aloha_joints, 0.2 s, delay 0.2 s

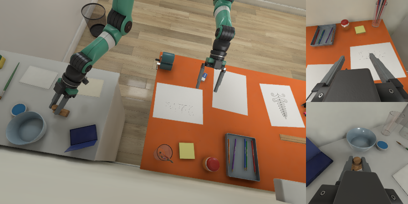R joints 25 15 76 -13 -40 17, 471 -455 63, 64 -46 -62, -58 -81 0, 26. L joints 0 -40 136 0 -51 0, 243 200 94, 72 0 -70, 0 -100 0, 80. Torso joints 410. Camera 625 -74 704, -39 4 -92, -15 98 11
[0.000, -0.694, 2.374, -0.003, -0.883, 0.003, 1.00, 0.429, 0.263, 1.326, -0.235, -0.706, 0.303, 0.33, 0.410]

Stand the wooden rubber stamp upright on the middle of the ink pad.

[0.002, -0.694, 2.374, -0.001, -0.883, 0.000, 1.00, 0.417, 0.266, 1.466, -0.012, -0.826, 0.018, 0.00, 0.410]
